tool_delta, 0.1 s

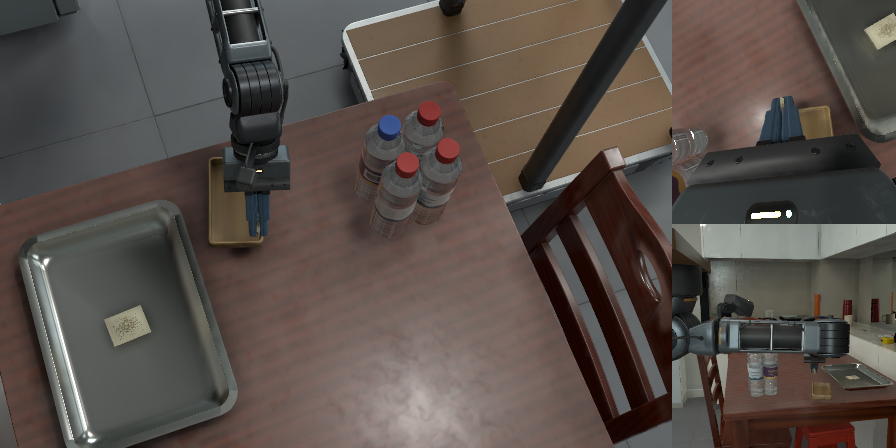R -20 1349 526, 4 81 -58, -100 -1 -8, 5. Camera 2198, 7 93 37, 100 -7 0

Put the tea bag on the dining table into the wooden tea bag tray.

R469514492497500505501
